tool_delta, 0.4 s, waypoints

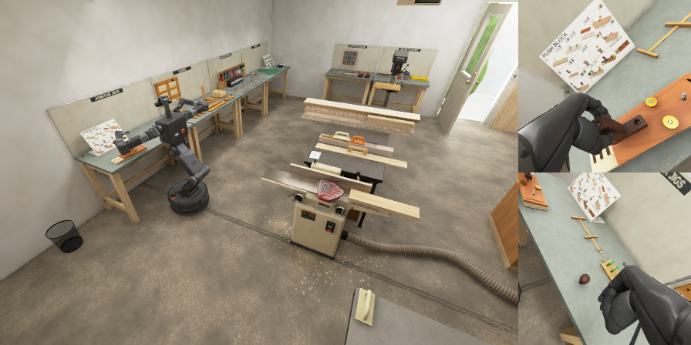R -1074 1222 2894, 0 100 0, -100 0 -3, 0, tips 21 44 80, 17 48 125, 6 44 75, -10 40 67, -22 38 60. L -1515 1299 2242, 2 100 1, 83 -1 -56, 22, tips 14 -28 124, 23 -65 125, 5 -66 125, -10 -43 56, -22 -41 51. Base. Camera 2289, -1 59 80, 100 1 0

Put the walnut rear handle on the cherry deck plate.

R500500500t500500500i500501500m500500500r500500500l500500500 L502499500499498498485t503472490i498513495m500512495r500501501l500500500 B500499500
